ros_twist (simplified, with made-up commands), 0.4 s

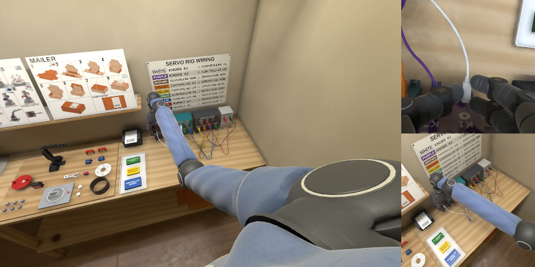R 988 -272 108, 4 11 -99, 29 95 11, 6, tips 0 -17 176, 15 12 178, -15 12 177. Base. Head -34 45. Camera 127 -50 944, 59 -39 -71, -55 -83 0

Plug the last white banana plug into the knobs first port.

twist: {linear: {x: 0.024, y: -0.007, z: 0.001}, angular: {x: 0.00, y: 0.00, z: -0.08}}
gripper: {position: 0.000}
thumb: {thumb_x: 0.000, thumb_y: 0.000, thumb_z: 0.000}
index: {index_x: 0.000, index_y: 0.000, index_z: 0.000}
middle: {middle_x: 0.000, middle_y: 0.000, middle_z: 0.000}
cmd_vel: {linear: {x: 0.000, y: 0.000}, angular: {z: 0.000}}
head: {pan: 0.00, tilt: 0.00}
